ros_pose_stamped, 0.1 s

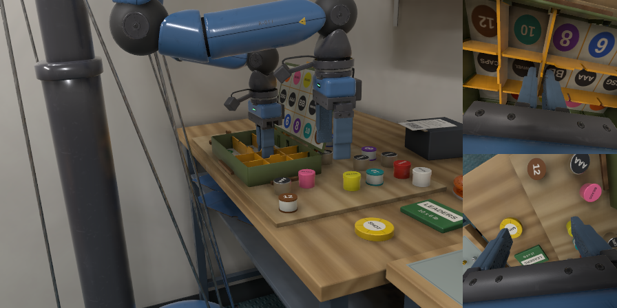R 315 -280 137, 0 0 -100, 22 97 0, 94. L 294 -3 46, 0 0 -100, -1 100 0, 14. Base. Camera -80 -958 376, 27 91 -31, 95 -31 -6
right_pose: {position: {x: 0.3150, y: -0.2799, z: 0.1367}, orientation: {x: -0.113, y: -0.994, z: 0.001, w: 0.001}}
right_gripper: {position: 0.0940}
left_pose: {position: {x: 0.2939, y: -0.0026, z: 0.0462}, orientation: {x: 0.006, y: -1.000, z: -0.001, w: 0.001}}
left_gripper: {position: 0.0141}
base: {forward: 0.0000, left: 0.0000, turn_left: 0.000}

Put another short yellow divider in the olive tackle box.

right_pose: {position: {x: 0.3149, y: -0.2801, z: 0.1369}, orientation: {x: -0.113, y: -0.994, z: 0.001, w: 0.002}}
left_pose: {position: {x: 0.2940, y: -0.0027, z: 0.0550}, orientation: {x: 0.006, y: -1.000, z: -0.001, w: 0.001}}
base: {forward: 0.0000, left: 0.0001, turn_left: 0.000}
